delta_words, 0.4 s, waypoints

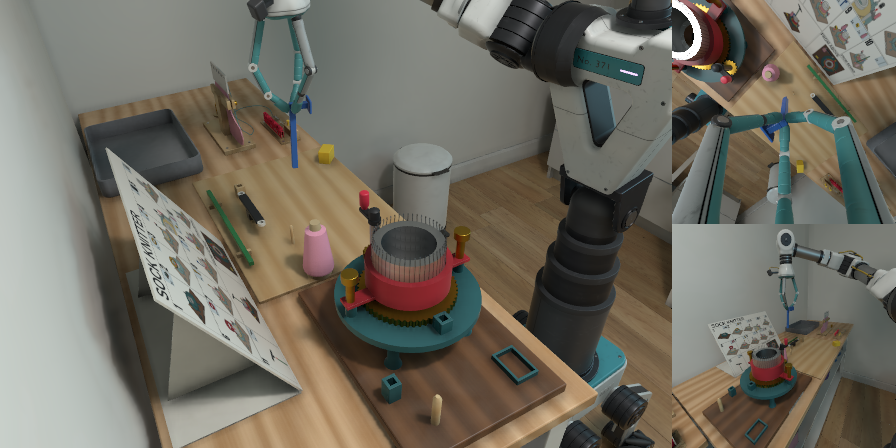R -90 332 797, -1 100 1, -68 -1 73, 5, tips 0 -9 198, 7 4 198, -9 6 199. Base. Camera 648, -3 58 81, 100 5 0

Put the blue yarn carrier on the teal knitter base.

R right 63 up 55 near 83 ccw 31 tipright 1 open 1t500515494i484491493m518486491 B500499500
